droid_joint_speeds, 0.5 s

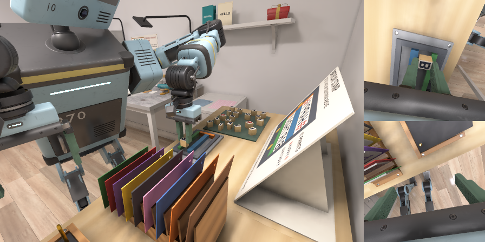R joints 134 43 -85 123 105 -96 82, 406 -159 161, -1 0 -100, 0 -100 0, 110. L joints -26 130 53 133 98 -68 -2, 385 220 62, 0 0 -100, -98 -22 0, 23. Torso joints 340. Base. Camera 785 -124 366, -70 59 -41, 67 74 -7

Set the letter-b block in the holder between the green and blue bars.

[0.00, 0.00, 0.00, 0.00, 0.00, 0.00, 0.00, 0.00, -0.08, 0.05, -0.05, 0.00, -0.12, 0.08, 0.08, 0.85, 0.000, 0.000, 0.000, 0.000]
